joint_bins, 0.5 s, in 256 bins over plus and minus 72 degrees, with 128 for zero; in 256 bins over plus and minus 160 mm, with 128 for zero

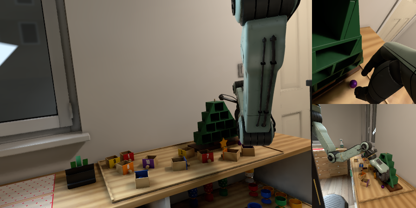R joints 98 26 91 -6 -81 24, -3 -655 93, 16 -4 -99, -50 -87 -4, 17, tips 19 31 148, 20 82 150, 8 52 89, -13 48 80. Torso joints 618. Base. Camera 256 514 391, 15 -98 -10, -99 -14 -10

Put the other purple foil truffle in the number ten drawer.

131 126 122 136 141 128 36 128 129 128 128 128 128 128 128 128 128 128 128 128 128 128 128
